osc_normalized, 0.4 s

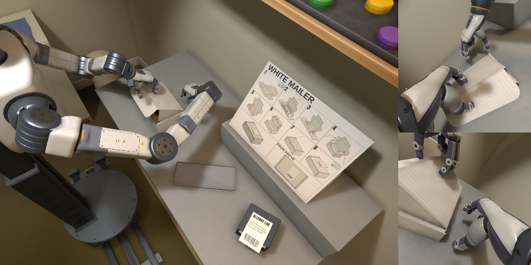R 610 -98 87, -11 18 -98, 13 98 17, 82, tips 15 -2 125, 23 96 126, 6 95 126, -10 40 66, -21 39 60. L 461 2 151, -6 1 -100, -100 5 6, 52, tips 15 -13 125, 23 -79 125, 6 -81 125, -10 -40 64, -21 -39 58. Base. Camera 192 -782 997, 33 46 -82, 82 -57 0

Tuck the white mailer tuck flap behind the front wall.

[-0.104, 0.152, -0.163, 0.000, 0.000, 0.000, -0.71, 0.000, 0.000, 0.000, 0.000, 0.000, 0.000, 0.000, 0.000, 0.000, 0.000, 0.000, 0.000, 0.000, 0.000, 0.000, 0.000, 0.000, 0.000, 0.000, 0.000, 0.000, -0.08, 0.000, 0.000, 0.000, 0.000, 0.000, 0.000, 0.000, 0.000, 0.000, 0.000, 0.000, 0.006, 0.000, 0.000, 0.000, 0.000, 0.000, 0.000]
